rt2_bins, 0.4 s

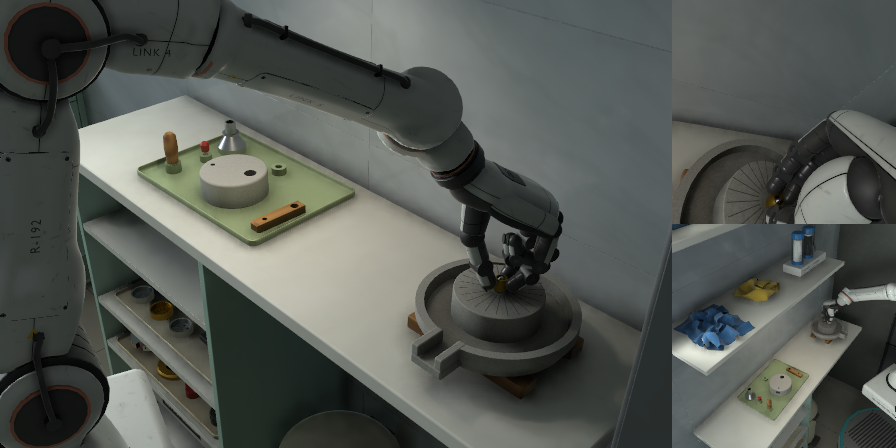R 643 26 111, 1 0 -100, 97 -24 1, 10, tips 21 50 177, 34 82 179, 9 81 178, -14 58 88, -31 56 80. Camera 92 -652 728, 35 77 -53, 91 -42 0

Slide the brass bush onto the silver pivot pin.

0 128 128 125 128 128 128 255 128 128 128 128 128 128 128 128 128 128 128 128 128 128 128
